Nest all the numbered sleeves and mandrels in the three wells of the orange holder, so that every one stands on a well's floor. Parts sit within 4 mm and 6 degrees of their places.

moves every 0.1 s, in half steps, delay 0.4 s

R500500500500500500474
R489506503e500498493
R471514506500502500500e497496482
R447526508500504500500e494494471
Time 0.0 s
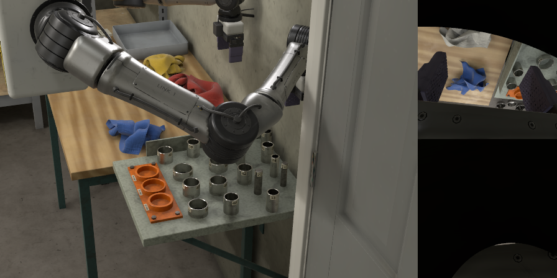C530 R557694620500600500532500405094e513671555 L516704733500600500532500405094e440665763

R425538514500506500500e493486464
R409546517500506500500e489498468
R405546516502506501500e483518478
R404548518501506503500
R407546517501506503500
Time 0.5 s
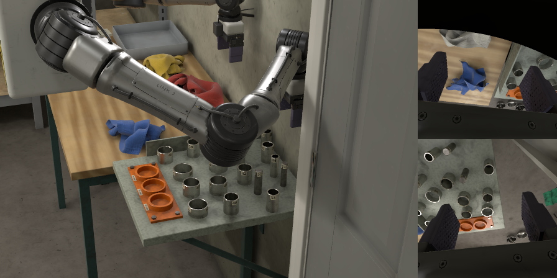C530 R547699622501600499530499405071e512669550 L516704733500600500532500405094e440665763

R407546517500506500500
R407546517500506500500
R406546519500506500500
R406546519502506501500
R407548517
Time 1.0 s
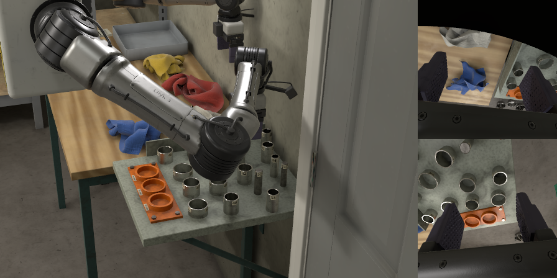C530 R524710626500600500525500403068e508675547 L516704733500600500532500405094e440665763

R407546517499504502500
R406546519499506502500
R406546519500506500500
R408546516500506500500e466544522
R410546515500506500500
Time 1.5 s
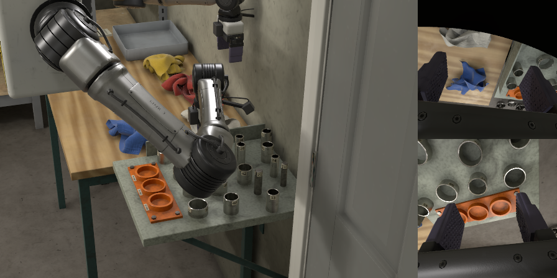C530 R499723630500600500520500402068e501687549 L516704733500600500532500405094e440665763

R425538514500506500500
R443528511
R466516506
hold
hold
